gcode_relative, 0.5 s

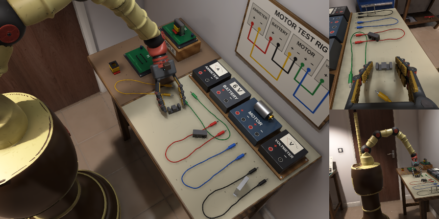R 598 -204 880, -22 -66 -72, -95 32 0, 75. Camera 119 -702 1851, 37 43 -83, 75 -66 -1

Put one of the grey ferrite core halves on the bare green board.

G91 G1 X-0.5 Y-0.1 Z-0.9 A0.0 B0.0 C0.0 S42.5
